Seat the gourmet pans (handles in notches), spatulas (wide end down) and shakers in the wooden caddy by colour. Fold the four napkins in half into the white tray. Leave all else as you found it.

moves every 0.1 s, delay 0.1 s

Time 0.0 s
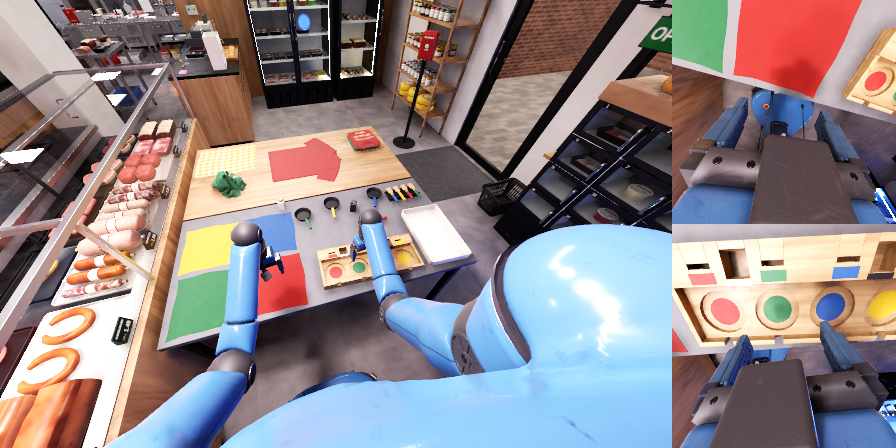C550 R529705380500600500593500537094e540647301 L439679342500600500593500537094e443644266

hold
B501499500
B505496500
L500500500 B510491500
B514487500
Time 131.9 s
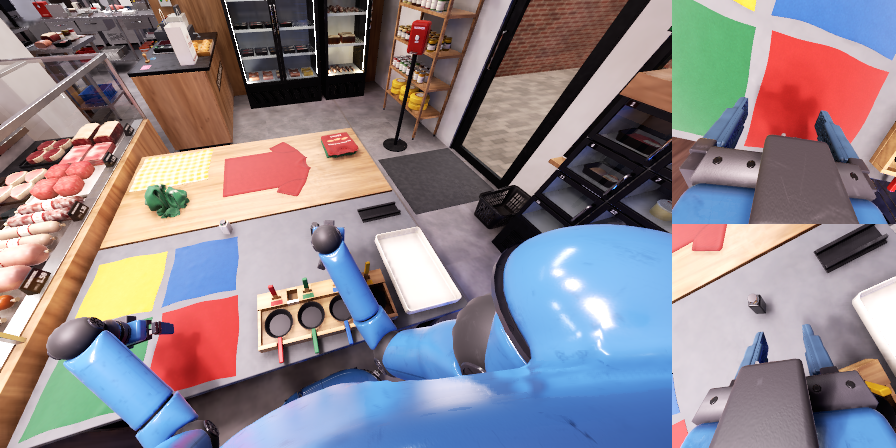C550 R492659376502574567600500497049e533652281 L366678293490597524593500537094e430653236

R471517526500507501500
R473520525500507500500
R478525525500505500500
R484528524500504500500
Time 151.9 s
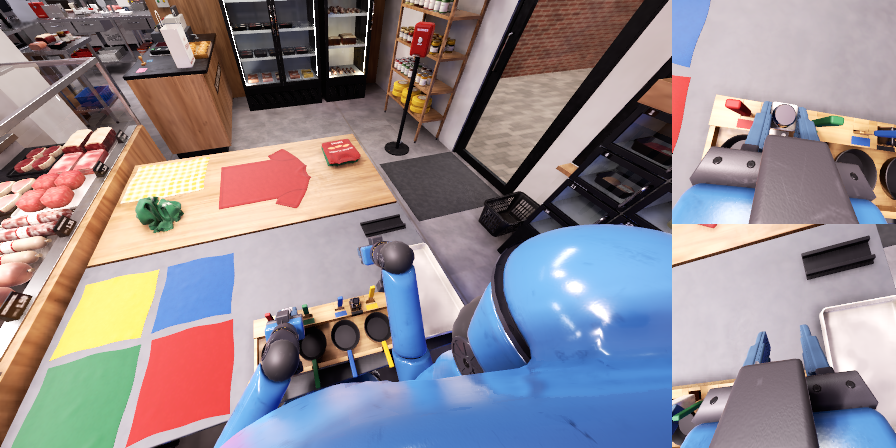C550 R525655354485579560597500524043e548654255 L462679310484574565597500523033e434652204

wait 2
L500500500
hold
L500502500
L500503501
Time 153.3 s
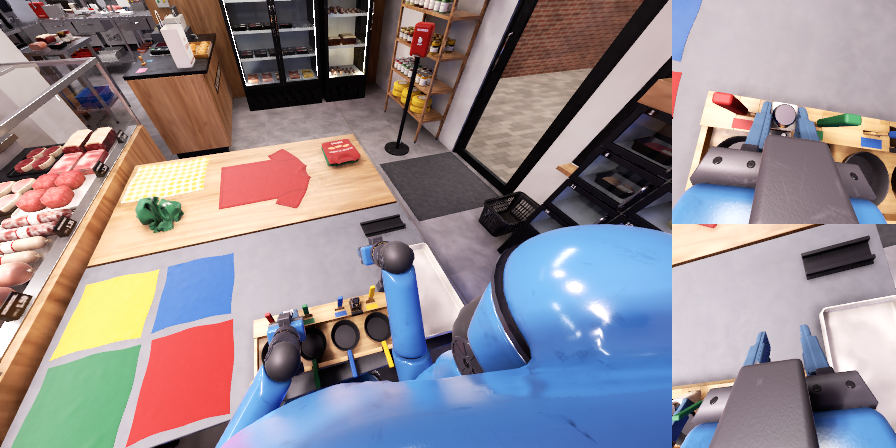C550 R525655354485579560597500524043e548654255 L462684311484574565597500523033e434651203

L500505500
L500505499
L500505499
L500505500
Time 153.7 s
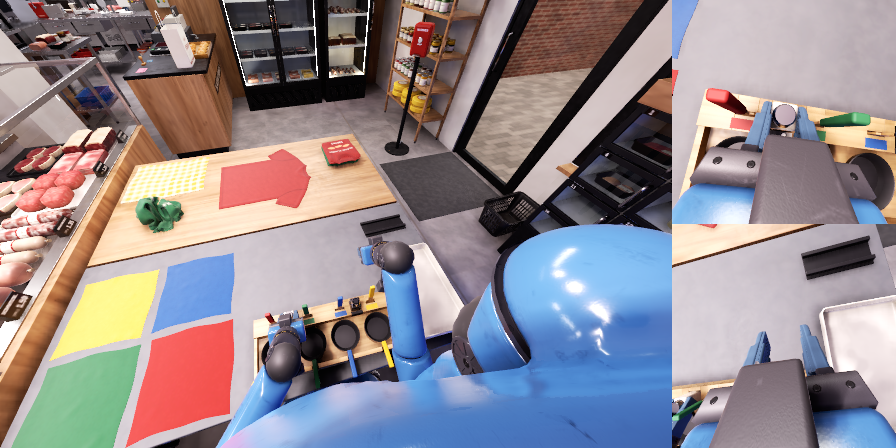C550 R525655354485579560597500524043e548654255 L462686311484574565597500523033e434651203

L500504500
L500504500
L501505500
L500505500
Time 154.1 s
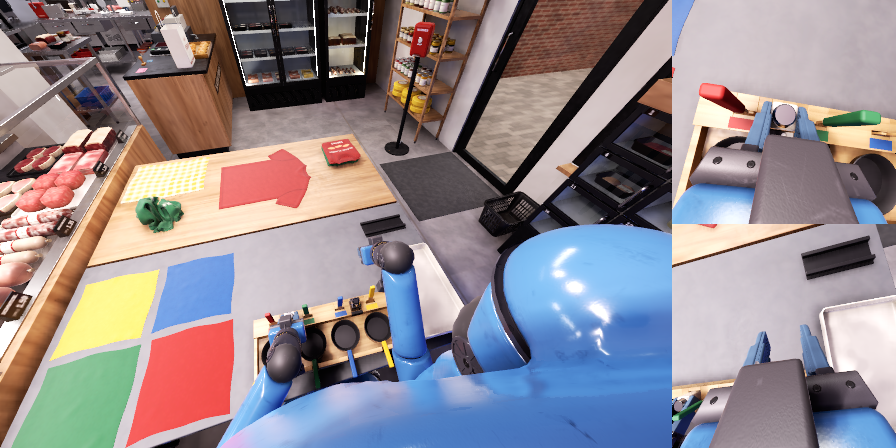C550 R525655354485579560597500524043e548654255 L462688311484574565597500523033e434651202

L500503500
L500500500
hold
hold
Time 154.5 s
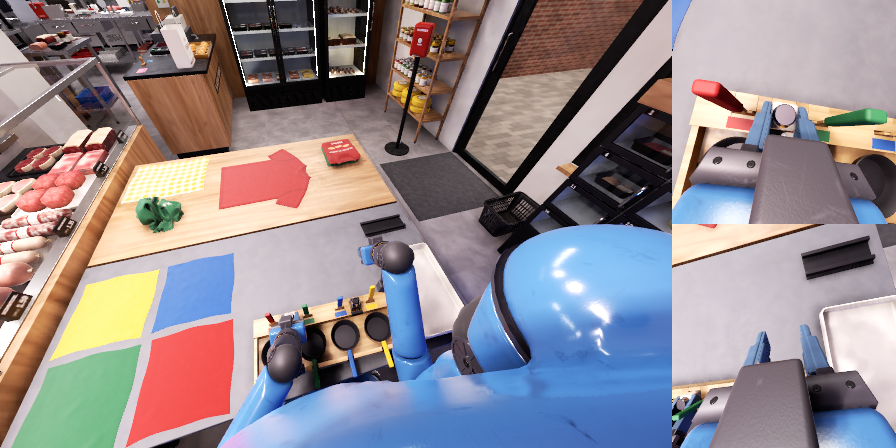C550 R525655354485579560597500524043e548654255 L462689311484574565597500523033e434651203

hold
hold
hold
L500500500500500500510
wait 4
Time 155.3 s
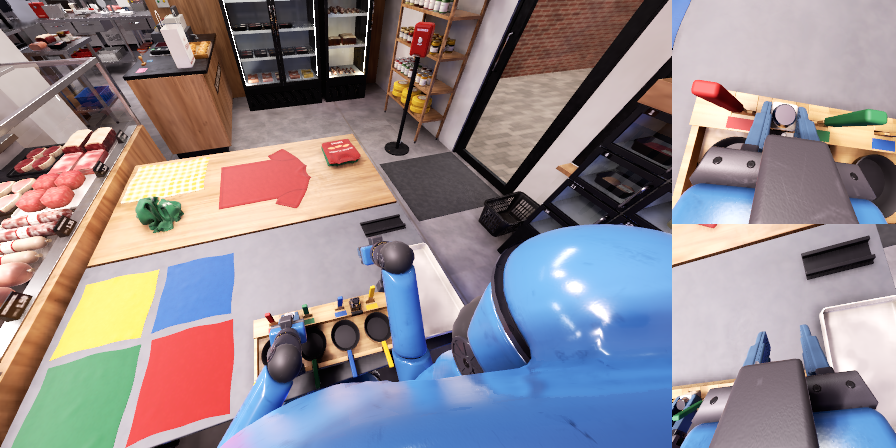C550 R525655354485579560597500524043e548654255 L462689311484574565597500523038e434651202

hold
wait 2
L501493496
L502484492
L502473490
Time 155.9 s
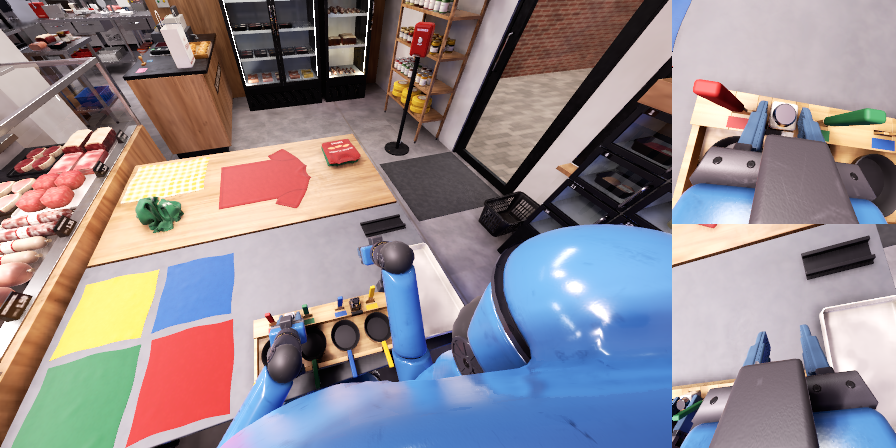C550 R525655354485579560597500524043e548654255 L462688310484574565597500523043e433651202

L502465489499499500500
L502461491
L501461495498500499500
L498463500497500499500
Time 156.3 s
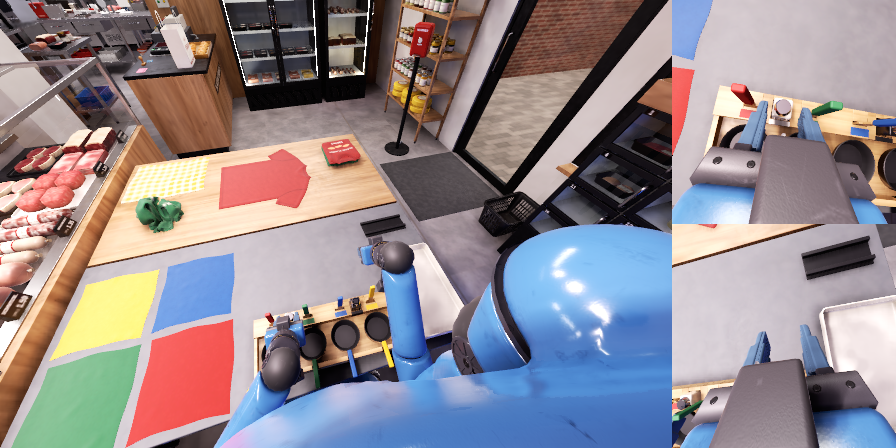C550 R525655354485579560597500524043e548654255 L463674306484575564597500524043e432651203

L494466503497500499500
L488474508496500499500
L484482512495499499500
L486488511
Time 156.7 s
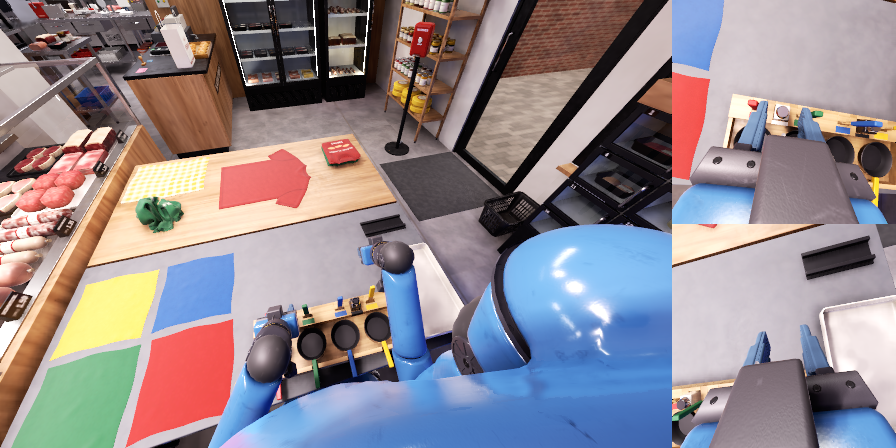C550 R525655354485579560597500524043e548654255 L461660307486579560597499523043e438653209

L490493508498500500500
hold
L499499501
hold
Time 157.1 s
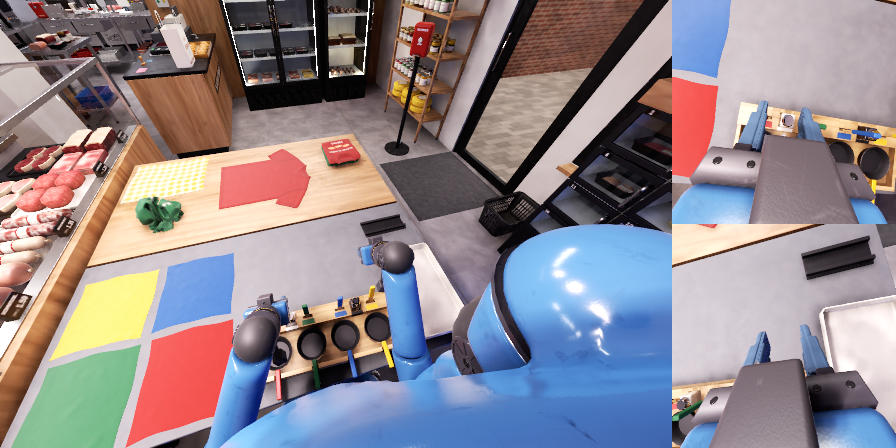C550 R525655354485579560597500524043e548654255 L456656310486581557597500524043e442654215

L500500500
L500500500
R500496500e500496500 L500496500e500496500
R500489500e500489500 L500489500e500489500
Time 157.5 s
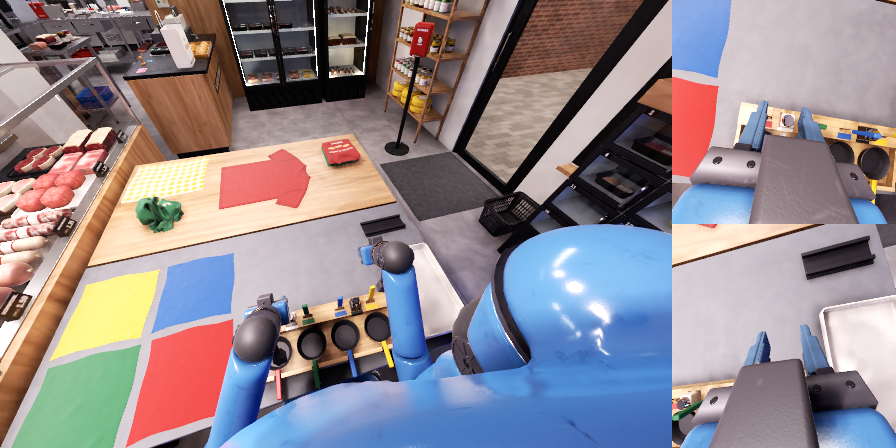C550 R525655354485579560597500524043e548654255 L456656310486581557597500524043e442654215

R500482500e500482500 L500482500e500482500
R500477500e500479502 L500477500e501479502
R500473500e499479504 L500474499e501479504
R500475500e499480503 L500475500e501480503
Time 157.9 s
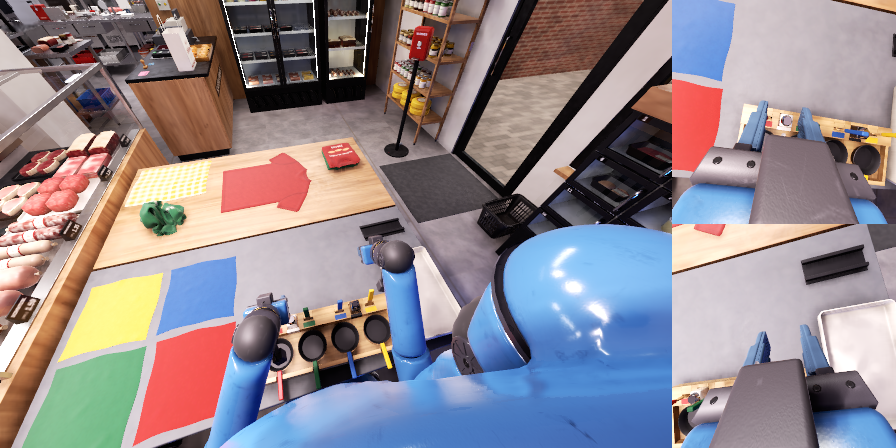C550 R525654354485579560597500524043e547654256 L456655310486581557597500524043e442654216

R500479500e500480500 L500478500e501480501
R500481500e500480499 L500481500e500480500
R500481499e500480499 L500481500e500480499
R500480499e500480499 L500480500e500480500
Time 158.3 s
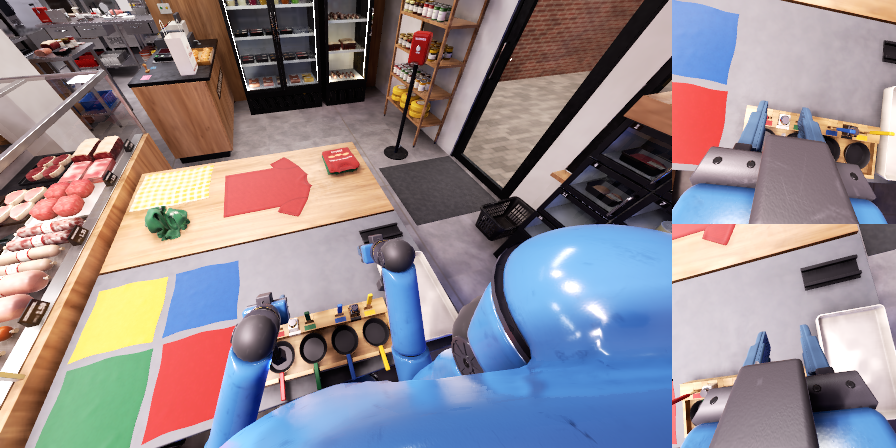C550 R525653354485579560597500524043e547654256 L456655310486581557597500524043e442654216

R500480500e500480500 L500480500e500480500
R500480500e500480500 L500480500e500480500
R500482500e500480498 L500482500e500480499
R500487500e501480494 L500487500e498480495
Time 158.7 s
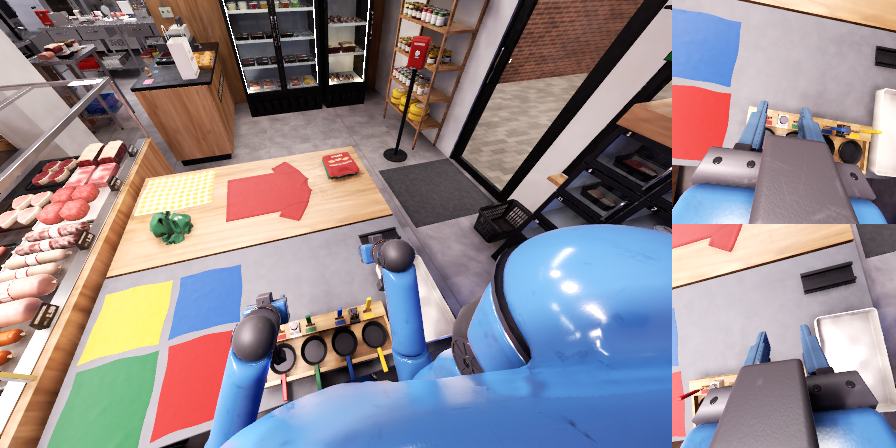C550 R525653354485579560597500524043e547655256 L456655310486581557597500524043e442655216

hold
hold
hold
hold
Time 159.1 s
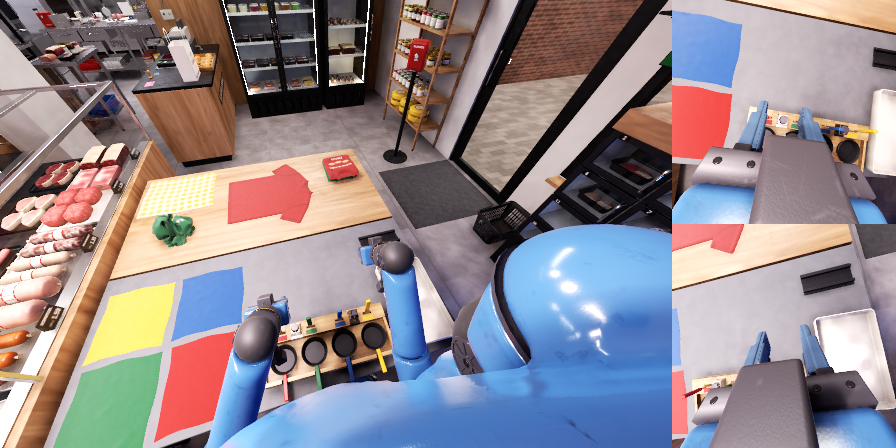C550 R525655354485579560597500524043e548654255 L456656310486581557597500524043e442654215

hold
hold
B499503499
B497509498
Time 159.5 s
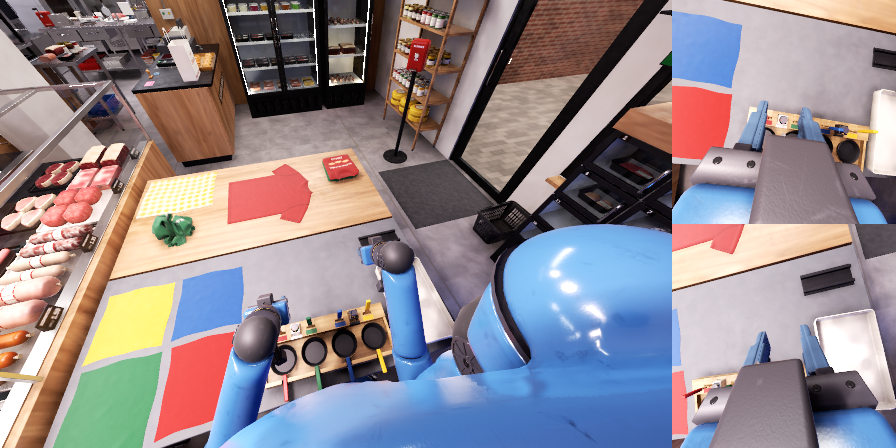C550 R525655354485579560597500524043e548654255 L456656310486581557597500524043e442654215

B494517498
B492523497
B490529496
B489534494
